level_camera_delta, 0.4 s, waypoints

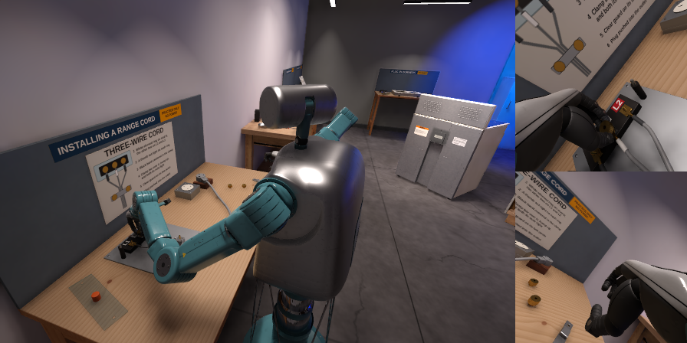R 79 591 1275, -58 76 28, -60 -64 48, 18, tips 17 23 106, 17 70 108, 6 44 75. L -447 669 772, 0 100 0, 84 0 -54, 16, tips 14 -31 125, 24 -62 126, 7 -61 126. Base. Camera 723, 2 45 90, 100 -4 0

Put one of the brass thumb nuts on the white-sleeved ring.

R500500500500500500501t500500500i500500500m500500500 L500500500500578499485t503489497i498510496m500503499 B500500500
